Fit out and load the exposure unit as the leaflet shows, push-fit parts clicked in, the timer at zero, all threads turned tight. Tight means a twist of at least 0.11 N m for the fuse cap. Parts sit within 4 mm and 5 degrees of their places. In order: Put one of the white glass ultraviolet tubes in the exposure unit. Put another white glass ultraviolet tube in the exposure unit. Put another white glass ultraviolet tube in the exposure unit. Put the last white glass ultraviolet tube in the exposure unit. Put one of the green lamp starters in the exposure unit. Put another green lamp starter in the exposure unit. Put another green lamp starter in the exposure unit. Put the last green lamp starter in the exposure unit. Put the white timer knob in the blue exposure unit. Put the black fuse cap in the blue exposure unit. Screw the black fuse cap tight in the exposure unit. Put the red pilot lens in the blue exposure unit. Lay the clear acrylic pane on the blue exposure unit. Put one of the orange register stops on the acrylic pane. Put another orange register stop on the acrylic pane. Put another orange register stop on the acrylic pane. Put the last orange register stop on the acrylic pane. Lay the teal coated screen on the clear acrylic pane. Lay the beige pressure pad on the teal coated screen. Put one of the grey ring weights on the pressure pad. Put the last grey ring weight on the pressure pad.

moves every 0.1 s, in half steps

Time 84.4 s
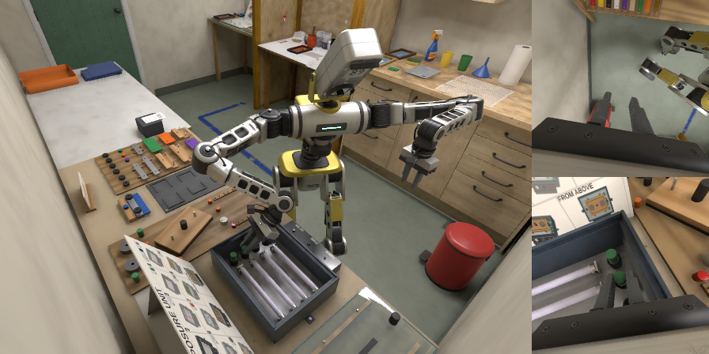C539 R484712410440573468453500588019e453645448 L628675454499600500448500586033e683625500

R500498498
R502496500
hold
hold
hold
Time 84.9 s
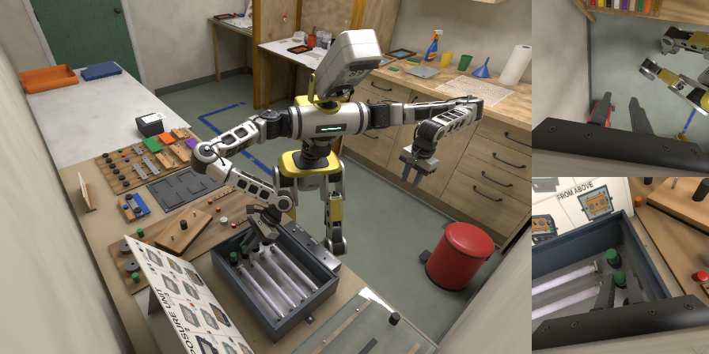C539 R484712410441574469453499588019e453644449 L628675454500600500448500585033e683625500

hold
R502496500500500500511
hold
R502498500500500498500
hold
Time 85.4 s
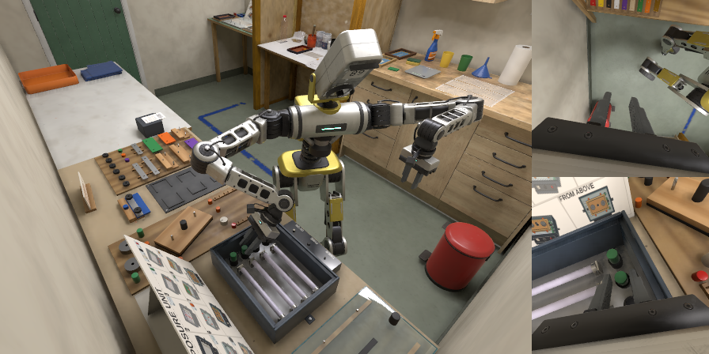C539 R484711410441574468453500588030e453644449 L628675454500600500448500586033e683625500

R500492500
R502478502
R496462500500496500500
R484452497500492500500
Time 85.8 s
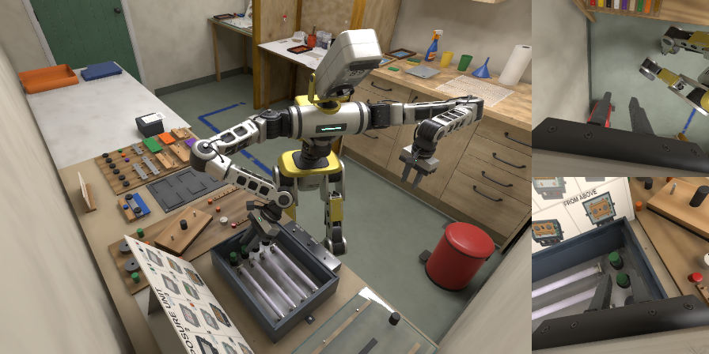C539 R484706410442574468452500587030e451642450 L628675454500600500448500586033e683625500

R470448496502486500505
R456452495502480498500
R440454494502474498500
R426450491502470498500
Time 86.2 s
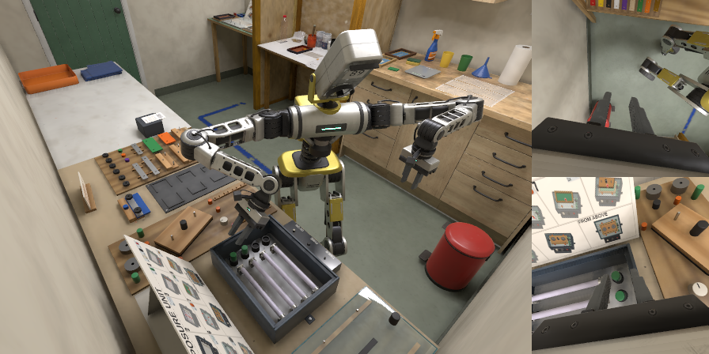C539 R474695409448576461439500580035e441640464 L628675454500600500448500585033e683625500

R420448491504466498500
R418450491504464498500
R418452491502464498500
R416456491502466498500
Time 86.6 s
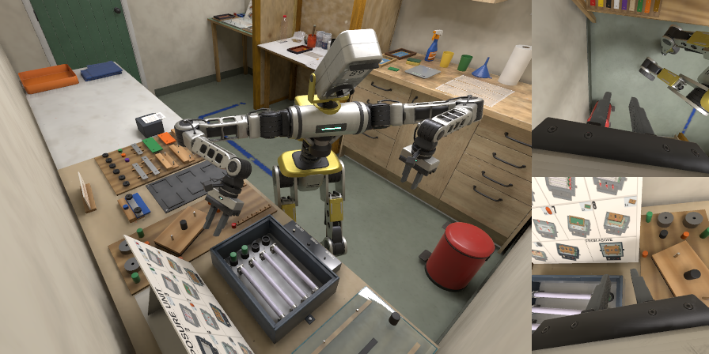C539 R459685407459578452423499564035e431645489 L628675454500600500448500585033e683625500

R416460491504466498500
R415464489504464498500e499530556
R411472486502464500500
R407484486502464500500
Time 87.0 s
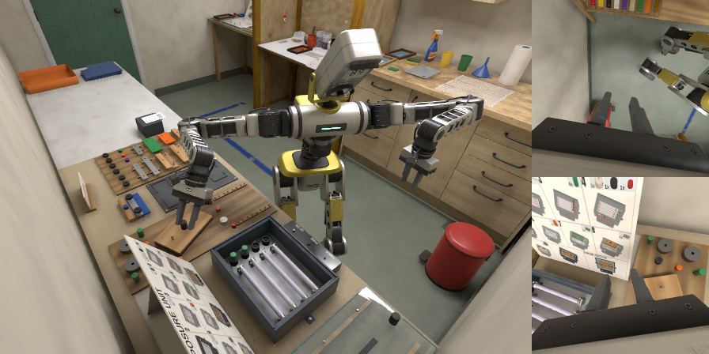C539 R437676404477580444408500538035e430651502 L628675454500600500448500586033e683625500

R405498484504466500500
R407514482504470500500
R413532479502474500500e499498484
R417550477502478500500e500496474
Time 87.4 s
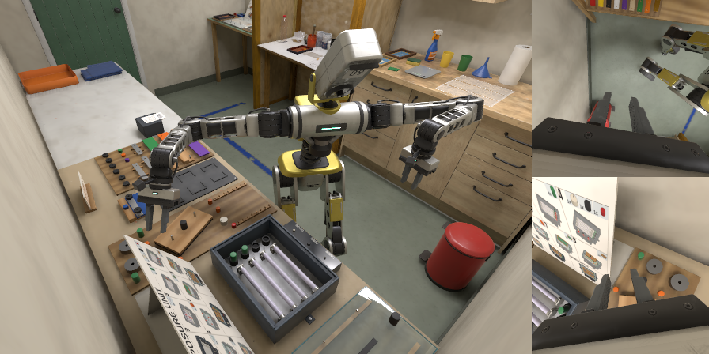C539 R417679400491581442401500516035e430651502 L628675454500600500448500585033e683625500

R425562475502482500500e500488468
R436566472502484500500e503482458
R450568469502488502500
R466568464500492502500
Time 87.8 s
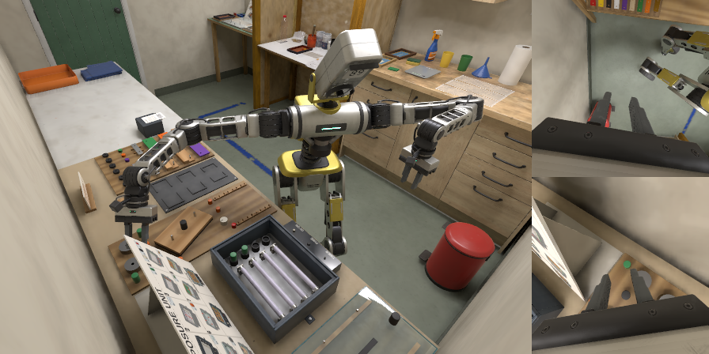C539 R403693394498582443400501504035e431647492 L628675454500600500448500586033e683625500

R482562467
R491546475
R499528484
R500512494
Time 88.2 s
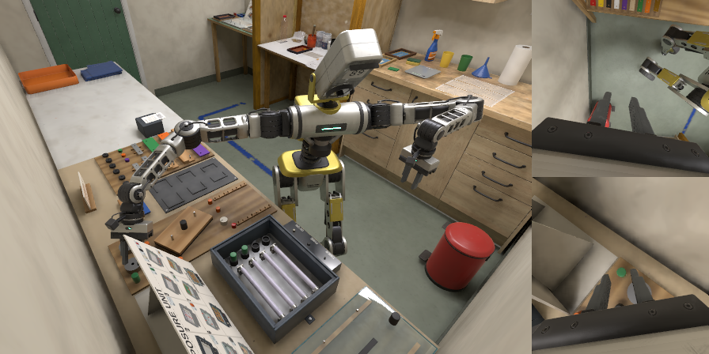C539 R400703389499582443400500503035e432644483 L628675454500600500448500586033e683625500

hold
hold
hold
hold
R500510494
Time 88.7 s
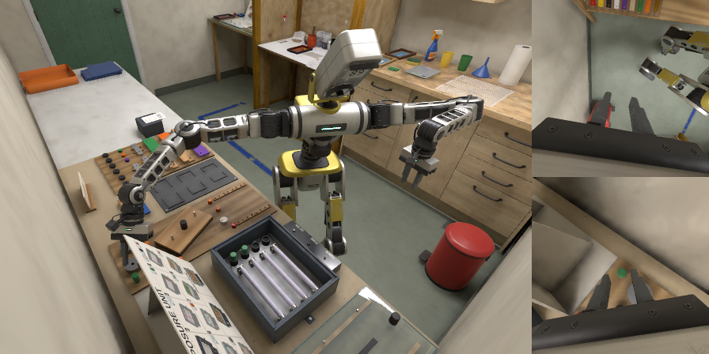C539 R400703389499582443400500503035e433644483 L628675454500600500448500585033e683625500

R501522490
R501534488
R499542488
R501542486
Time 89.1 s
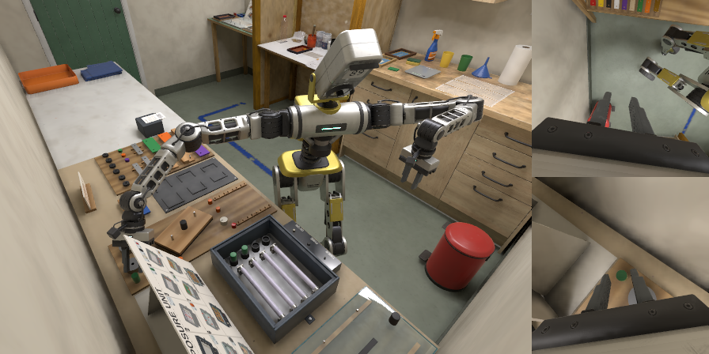C539 R400710386499582443400500503035e434644478 L628675454500600500448500586033e683625500

R501536488500500502490
R500522492
R498508498500500500500
R500502500
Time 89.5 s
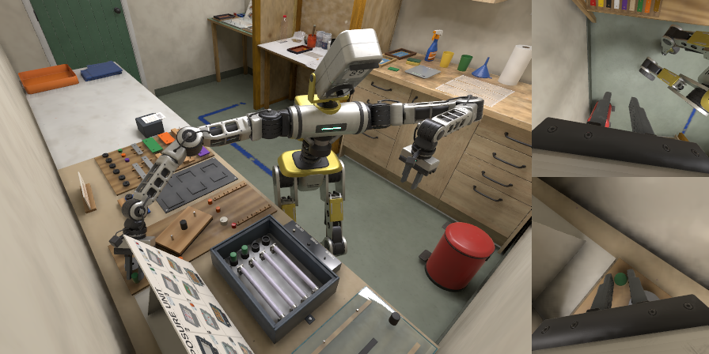C539 R400715384498582443400500503025e436645473 L628675454500600500448500586033e683625500

hold
hold
R500500500500500500496
hold
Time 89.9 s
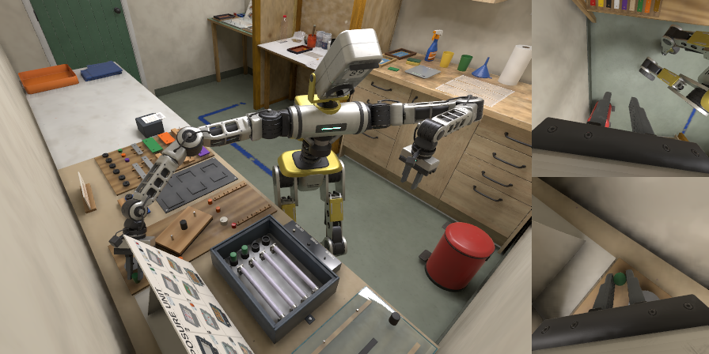C539 R400715384498582443400500503021e436645473 L628675454500600500448500585033e683625500

R500500500
hold
R500500500500500500479
hold
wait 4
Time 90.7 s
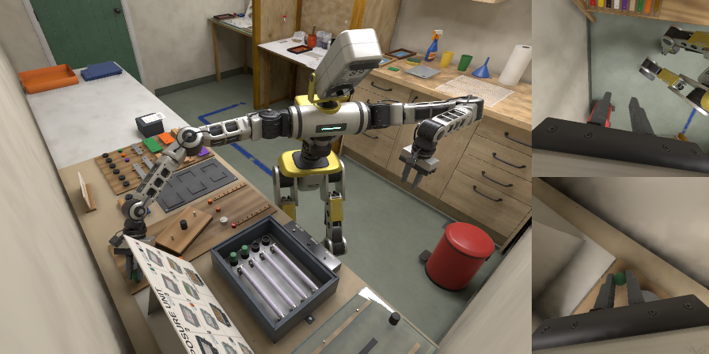C539 R400715384498582443400500503019e436645473 L628675454500600500448500585033e683625500

R498484502
R494468506
R491452509
R491440511
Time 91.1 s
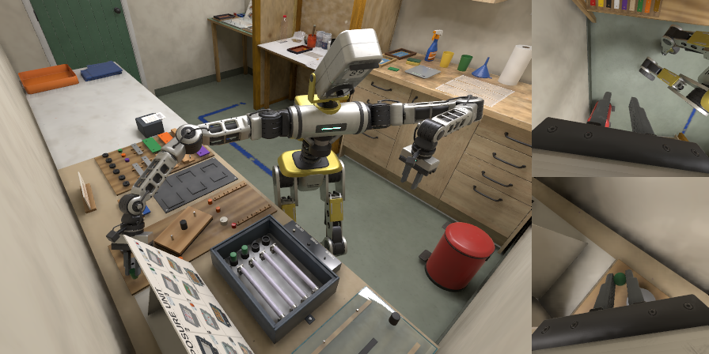C539 R399709385498582443400500503019e435644477 L628675454500600500448500585033e683625500

R493434512
R497436514
R511440519500496500500
R526446526500492500500
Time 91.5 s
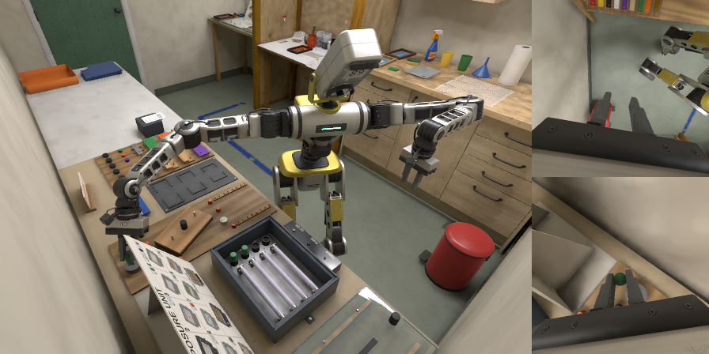C539 R399695389499582443400500502019e432644484 L628675454500600500448500585033e683625500

R544456531500490500500
R558466534500490500500
R574472539500486498500
R587478543500482498500
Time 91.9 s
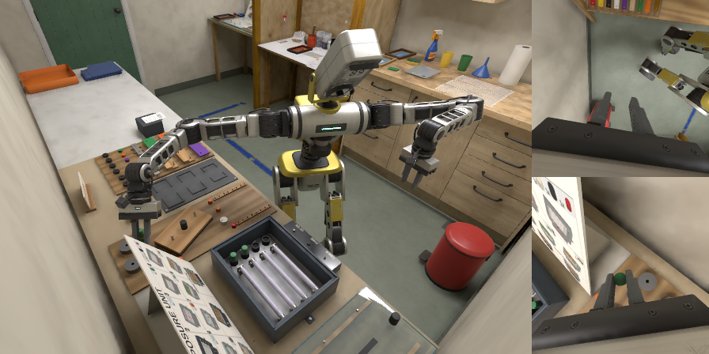C539 R411687396503582442400500493019e430649497 L628675454500600500448500585033e683625500

R593484546500482500500
R597490546502482498500
R599496544502480498500e505524544
R600498542500480498500e506522536
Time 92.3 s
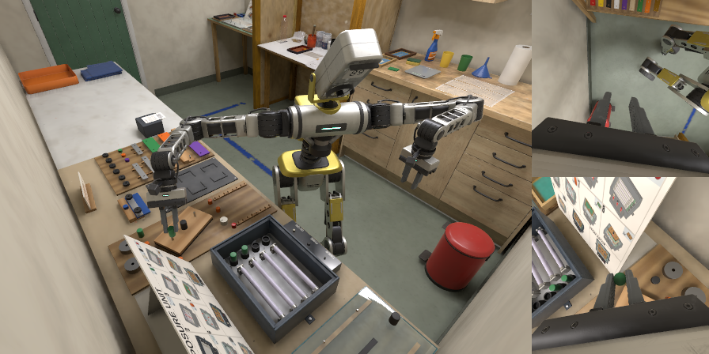C539 R431684406510582444402499480019e431653508 L628675454500600500448500586033e683625500

R602500538500480498500e506516530
R604502538502480498500e505508522
R604504532502478498500e503506512
R606506529502478498500
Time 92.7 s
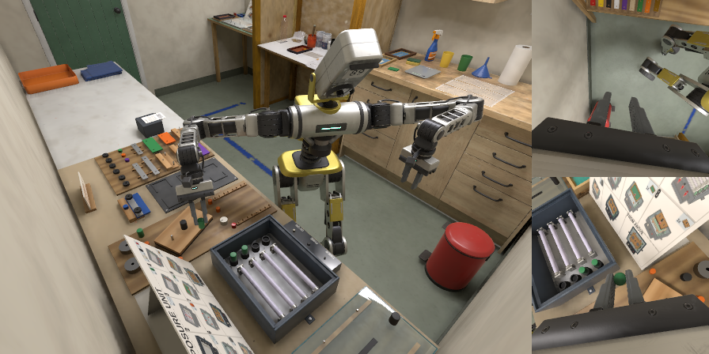C539 R451683414517582445405499468019e432656513 L628675454500600500448500586033e683625500

R607510523500478498500
R607514515500476498500
R606520505502474498500e492486463
R602528496502474498500e491484451
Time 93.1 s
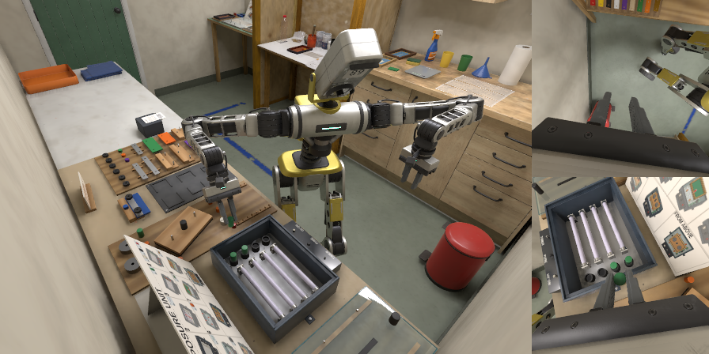C539 R477687418528582450413500450019e431654509 L628675454500600500448500586033e683625500

R591538492500478500500e493480447
R577550493500482500500
R550564495500488498500
R526572498500494498500
